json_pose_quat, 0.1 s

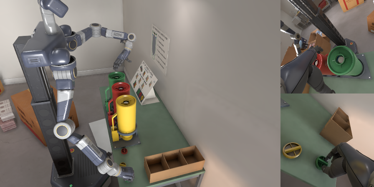R 345 -473 644, 7 0 -100, 100 0 7, 5, tips 15 32 124, 16 62 126, 6 43 74, -10 40 66, -21 39 59. L 466 239 1062, 10 -4 -99, 88 47 6, 96, tips 15 36 106, 21 -130 107, 4 -131 108, -13 -131 105, -31 -125 84. Base. Camera 218 -1157 1779, 23 79 -57, 96 -26 2
{"right": {"position": [0.345, -0.473, 0.644], "rotation": [0.023, 0.706, 0.707, 0.024], "gripper": 0.005, "thumb": [0.015, 0.032, 0.124], "index": [0.016, 0.062, 0.126], "middle": [0.006, 0.043, 0.074], "ring": [-0.010, 0.040, 0.066], "little": [-0.021, 0.039, 0.059]}, "left": {"position": [0.466, 0.239, 1.062], "rotation": [0.053, 0.516, 0.855, 0.006], "gripper": 0.096, "thumb": [0.015, 0.036, 0.106], "index": [0.021, -0.130, 0.107], "middle": [0.004, -0.131, 0.108], "ring": [-0.013, -0.131, 0.105], "little": [-0.031, -0.125, 0.084]}, "base": [0.000, 0.000, 0.000]}

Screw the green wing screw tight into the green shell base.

{"right": {"position": [0.345, -0.473, 0.643], "rotation": [0.024, 0.707, 0.707, 0.024], "gripper": 0.002, "thumb": [0.015, 0.037, 0.124], "index": [0.016, 0.058, 0.126]}, "left": {"middle": [0.004, -0.131, 0.107], "ring": [-0.012, -0.130, 0.105]}}
